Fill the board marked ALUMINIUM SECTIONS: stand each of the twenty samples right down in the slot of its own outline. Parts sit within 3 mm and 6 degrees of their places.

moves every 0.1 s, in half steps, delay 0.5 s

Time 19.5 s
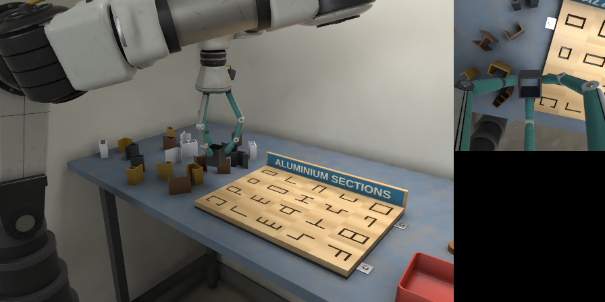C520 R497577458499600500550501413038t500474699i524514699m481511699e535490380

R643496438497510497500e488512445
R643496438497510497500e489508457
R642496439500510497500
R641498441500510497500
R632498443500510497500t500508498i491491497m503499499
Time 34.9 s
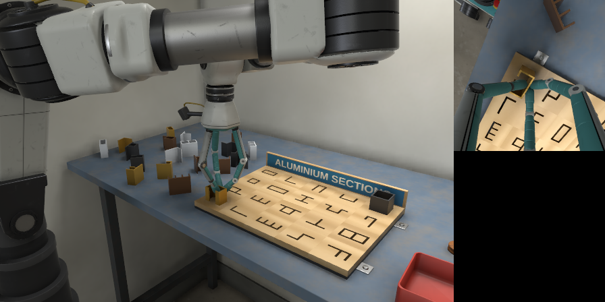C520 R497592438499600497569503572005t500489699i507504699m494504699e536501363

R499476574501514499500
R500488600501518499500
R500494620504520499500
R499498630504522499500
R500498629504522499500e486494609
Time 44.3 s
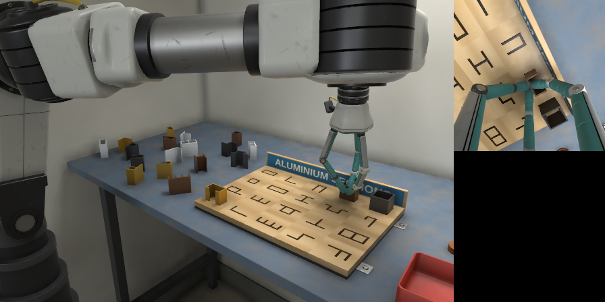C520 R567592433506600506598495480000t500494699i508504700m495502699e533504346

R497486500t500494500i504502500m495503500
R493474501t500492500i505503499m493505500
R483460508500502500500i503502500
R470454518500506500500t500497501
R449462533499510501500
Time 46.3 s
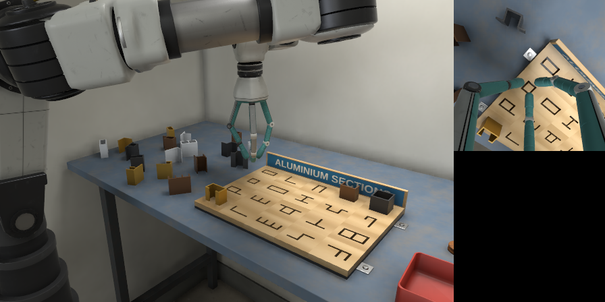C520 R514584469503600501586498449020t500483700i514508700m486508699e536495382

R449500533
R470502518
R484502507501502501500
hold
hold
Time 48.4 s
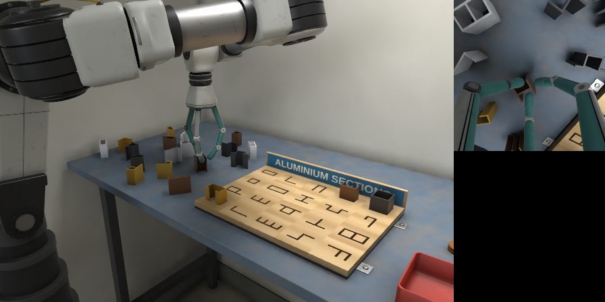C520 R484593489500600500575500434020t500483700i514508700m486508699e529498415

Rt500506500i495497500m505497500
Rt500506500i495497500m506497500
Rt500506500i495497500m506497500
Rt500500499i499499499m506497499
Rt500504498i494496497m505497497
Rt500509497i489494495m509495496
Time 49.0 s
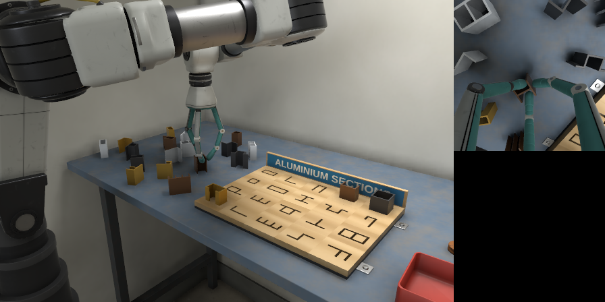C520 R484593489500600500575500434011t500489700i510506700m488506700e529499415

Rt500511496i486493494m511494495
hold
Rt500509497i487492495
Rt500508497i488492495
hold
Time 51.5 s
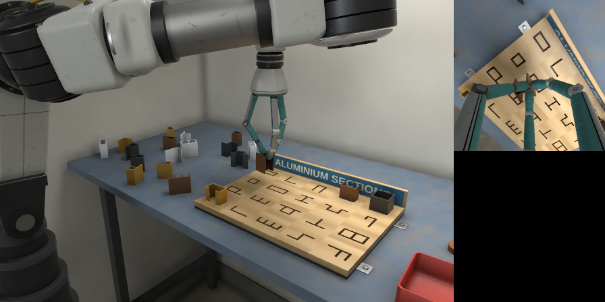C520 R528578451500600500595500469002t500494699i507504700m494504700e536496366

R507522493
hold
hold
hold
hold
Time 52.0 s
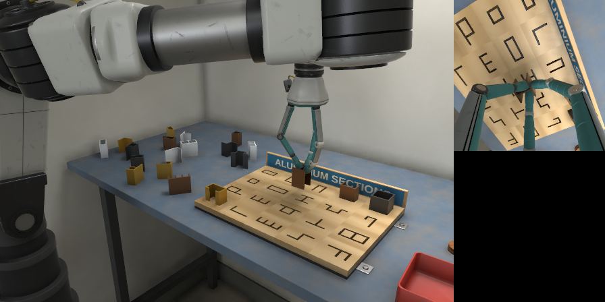C520 R544581437501600499599499484002t500494699i507504700m494504700e533500350

R497498500
R499502501
R501508504501502499500
R504514507501504499500
R503518506
R500516503
R499514501
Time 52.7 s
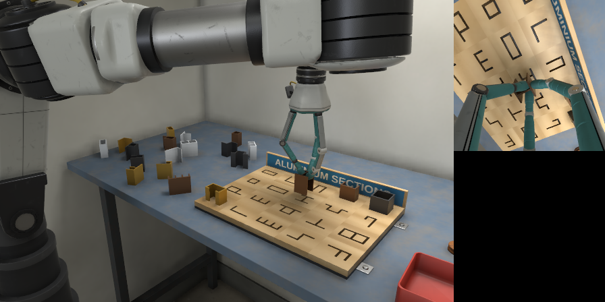C520 R545584436501600499599498485002t500494699i507504700m494504700e533501350

R497510500
R497510500
R497508500
R497510500
R497510500
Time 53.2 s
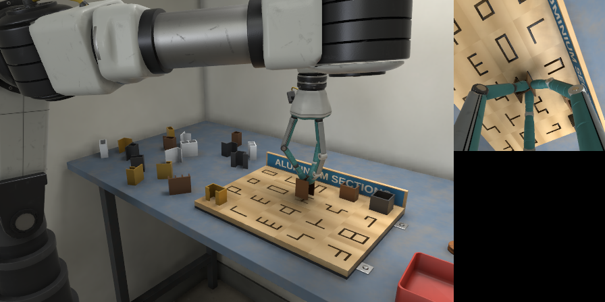C520 R546587437502600499598498483002t500494699i507504700m494504700e534502350

R497510500
R497508500
R497506500
hold
hold
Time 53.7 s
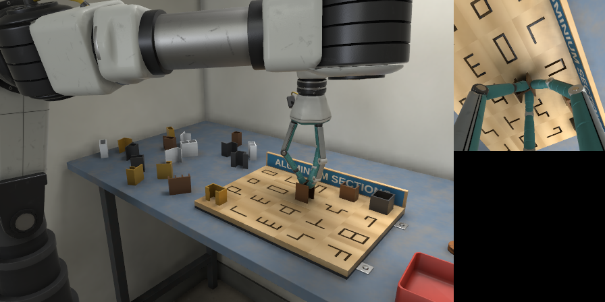C520 R546590437502600499599498483002t500494699i507504700m494504700e534503351

hold
R497498500t500504499i494496498m506497498
R497500500t500501500i500500501m500500501
Rt500499500i501500500m499500500
Rt500498500i501501500m499501500
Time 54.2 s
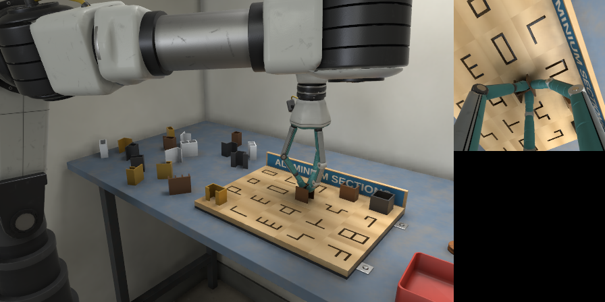C520 R546592437502600499599498483003t500494699i508505700m493504700e534504351

Rt500498500i501501499m498501499
R497496500t500497499i502501499m498501499
R497486500t500492500i506503500m494504500
R494476503500502500500i505503500
R490462513500510500500e501486507
R480456525500520500500e503478517
R470462546500538500500
R456474566500552500500
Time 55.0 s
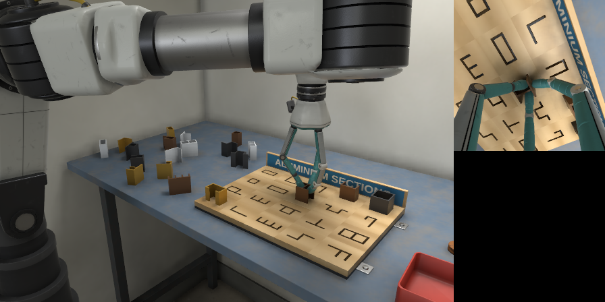C520 R546592437502600499599498483010t500490699i510506700m490506699e534504351

R441488589500570500500i500499500
R432496605501582501500
R425498615501592501500e507490613
R421498619501596501500e500484620
R422496621501598499500
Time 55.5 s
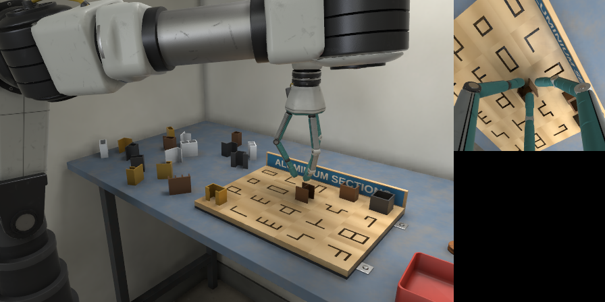C520 R543585443501600499595498468021t500484700i515509700m486509700e534500354

R420496621501600499500
R421498619501600499500
R420498621503600500500
R422498621503598500500
R421496619503598500500e456496621
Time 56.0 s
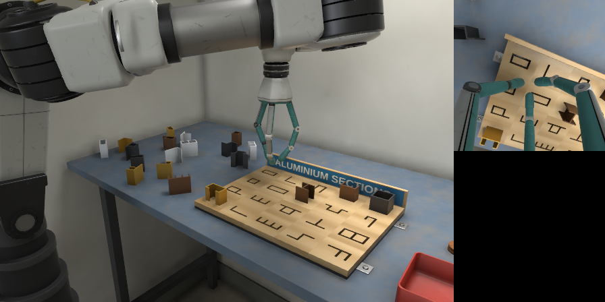C520 R528585466500600499557499418021t500484700i515508700m486509700e537497377

R424498614501592499500e451494613
R431498604501586499500e448494604
R443498587501572499500e454502584
R454496567501556499500
R468498545503538500500
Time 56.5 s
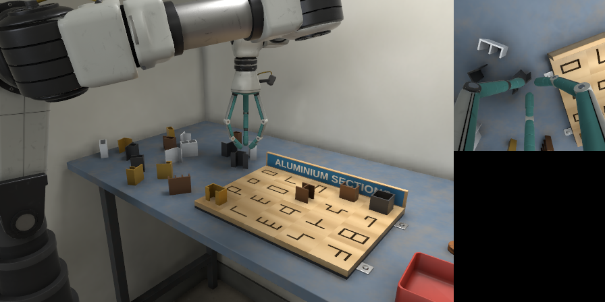C520 R512584493500600499487499401021t500484700i515508700m486509700e532496405

R480500525503522500500
hold
R497500503500504500500
hold
hold
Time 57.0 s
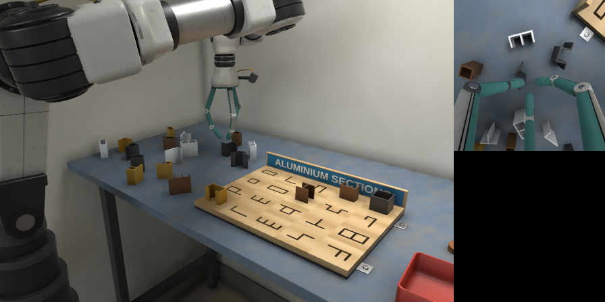C520 R499584513500600499436499423021t500484700i515508700m486509700e521494427

hold
R496502499
R494508500
R494518500
R496526501
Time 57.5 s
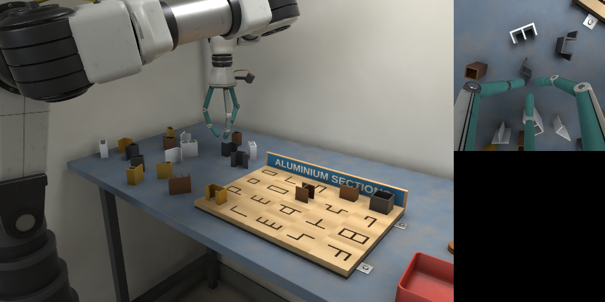C520 R498585515500600500430500428021t500484700i515508700m486509700e520495430

R497532500
R497532500
R497526500
R497518500
hold
hold
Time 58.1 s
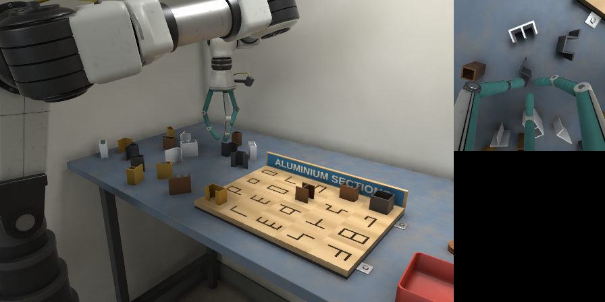C520 R498588515500600500431500428021t500484700i515508700m486509700e520497431

hold
Rt500503500i496498500m503498500
Rt500505500i494497500m505496500
Rt500505500m505497500
Rt500505500i494497499m506497499
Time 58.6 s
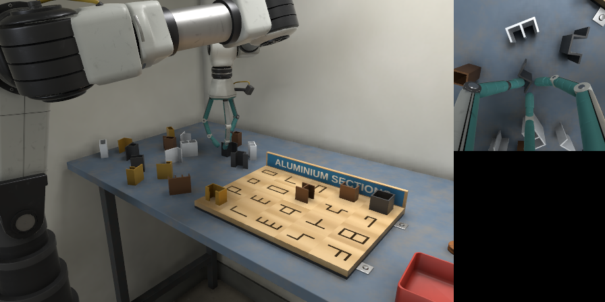C520 R498593515500600500431500428021t500484700i515508700m486509700e520500431

Rt500505500i495497500m506497500
Rt500505500i495497500m505497500
Rt500500499i500500499m505497500
Rt500505498i495496497m505496497
Rt500510496i489493495m509493495
Rm508494495
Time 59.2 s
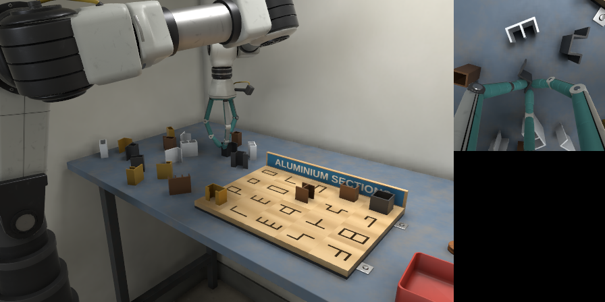C520 R498593515500600500431500428007t500490700i508505700m491505700e520500431

hold
Ri491494496
Rm509494495
hold
hold
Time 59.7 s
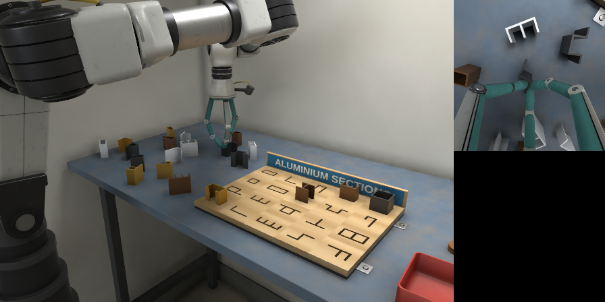C520 R498593515500600500431500428001t500491699i505503699m496503700e520500431

R497488500i490494496
R497476497
R500452489
R503434477
R510428453
R516434428
R525454397
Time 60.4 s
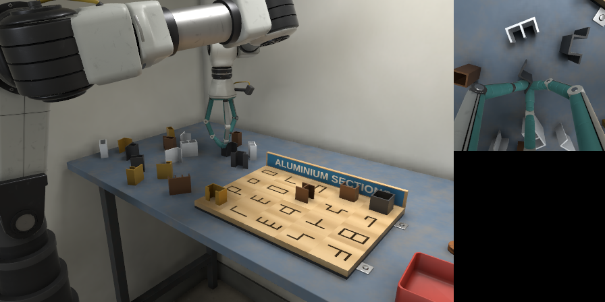C520 R498593515500600500431500428000t500492699i505504699m496504699e520499431

R532474373499498499500e551476383
R538488353e551482363
R540496346e545490355
R540496343e538500345
R538500342e528506340
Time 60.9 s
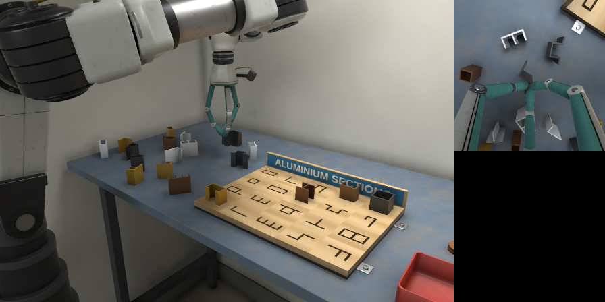C520 R500581509500600500431500428000t500492699i504504699m495504699e523492423

R538498345
R538498345
R538496345
R540496343499498499500
R540498343e465538327
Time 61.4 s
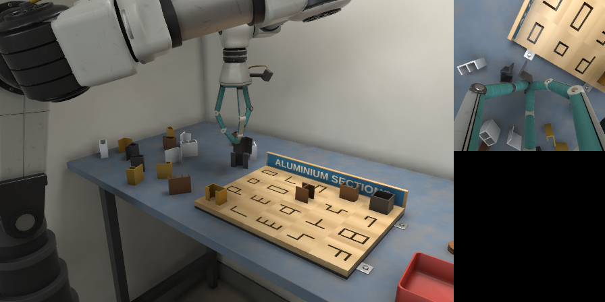C520 R508578478501600501431501427000t500492699i504504699m495504699e533488394

R538498345
R537498346
R537498349
R534498363496500499500
R528500383
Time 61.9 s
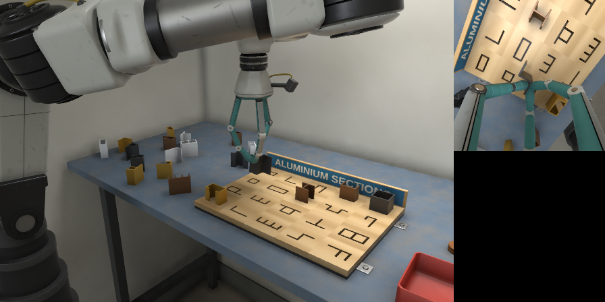C520 R517578443501600501431501427000t500492699i504504699m495504699e534493357

R521508413
R513516439
R506520466
R502518484
hold
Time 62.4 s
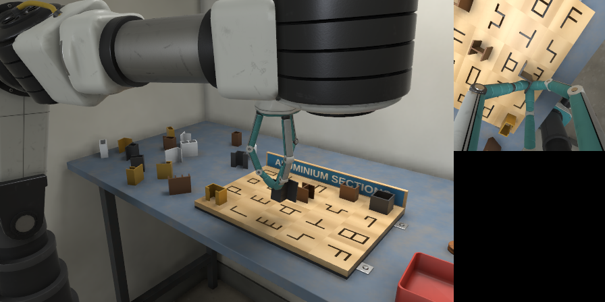C520 R526578410501600501432501427000t500492699i504504699m495504699e520506321

hold
hold
R499498501
hold
R499500501501500499500
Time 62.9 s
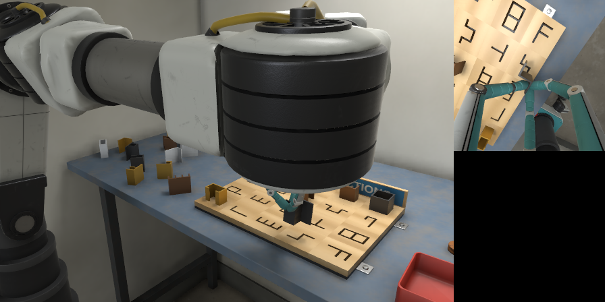C520 R529581397501600499432500427000t500492699i504504699m495504699e511513310

R500506503500500494500
R503512503502500490500
R503518506502500490500
R503518503
R499518501500500497500
R499516501
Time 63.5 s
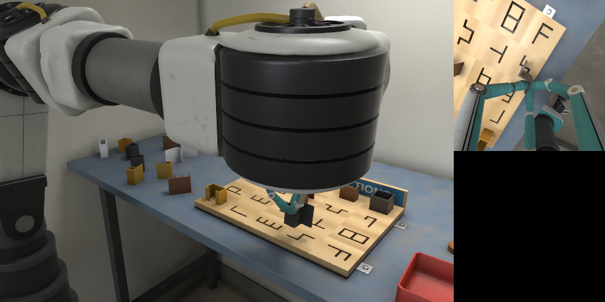C520 R529582397502600499432501427000t500492699i504504699m495504699e511513310

R497512500
R497510500
R497508500
R497508500
R499508501
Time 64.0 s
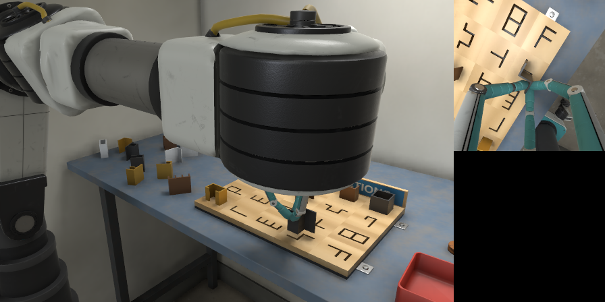C520 R531587397507600500432504427000t500492699i504504699m495504699e511513310

R497510500
R497510500
R497510500
R497508500
hold
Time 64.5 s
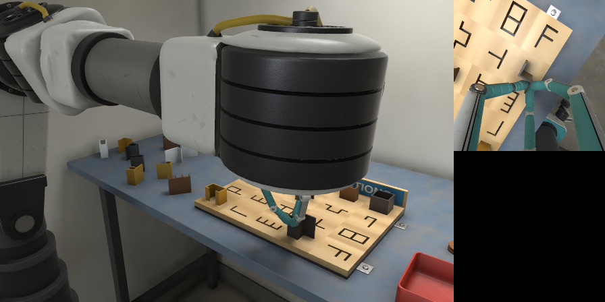C520 R531589397507600500432504427000t500492699i504504699m495504699e511513310

hold
hold
R496500501t500507498i493495497m507495497
Rt500502499i498498499m502498499
Rt500499500i501500500m499500500
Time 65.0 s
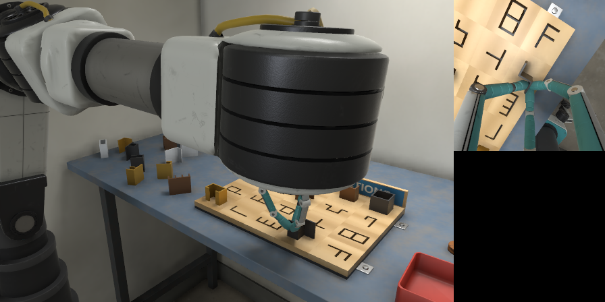C520 R531592397507600500432504427000t500492699i504504699m495504699e511513310

R497500500t500499500i501501500m499501500
Rt500498500i502501500m498501500
R497496500t500498500i502501500m498501500
R497486500t500495500i506503500m494503500
R494474503t500495500i507503500m493503500
R486462514500498500500t500496500
R473458527500494500500
R454464548500488500500
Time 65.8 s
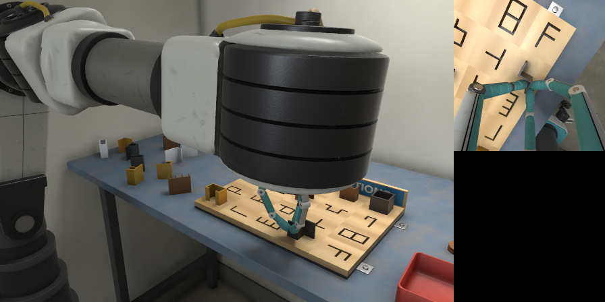C520 R530592397507600500432504427005t500490699i506505699m494505699e511513310

R436478566499482501500
R414490587499476501500
R400496601500472503500
R390498611500470503500
R387498613501468504500
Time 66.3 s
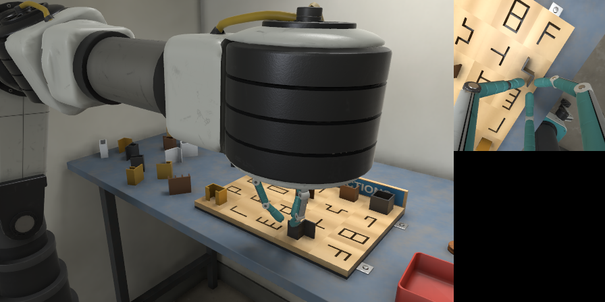C520 R529587399507600500433504426020t500484699i514508699m486508699e513512311

R386496615501468504500
R386498615501468504500
R386498615501468504500
R386498615499468504500
R386498615499468504500
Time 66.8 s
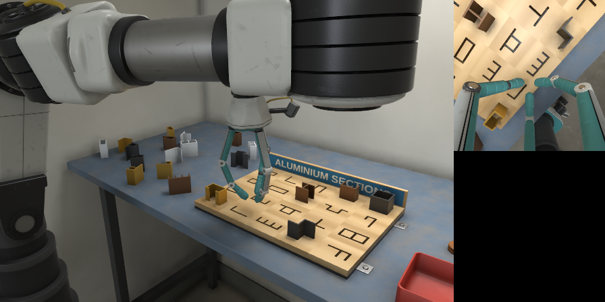C520 R511585418506600500447503415020t500484699i514508699m486508699e527504332

R386498615500470503500e470424684
R387498611501470504500e452428673
R394496606501472501500e448444652
R406500590500474503500
R424498577500478503500
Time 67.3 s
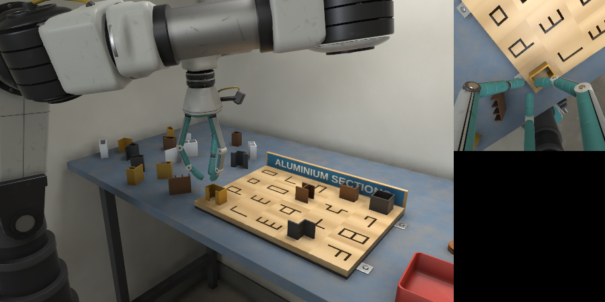C520 R487585443503600501469502405020t500484699i514508699m486508699e537497373

R446498553500484503500
R463498534501490501500
R481498518
R490498507501498501500
hold
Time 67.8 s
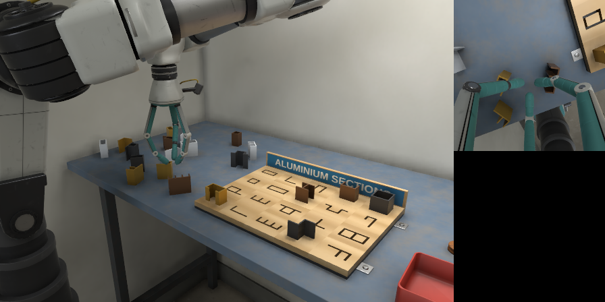C520 R464585467501600500490500400020t500484699i514508699m486508699e528487412

hold
hold
R497502500
R499508499
R499518499
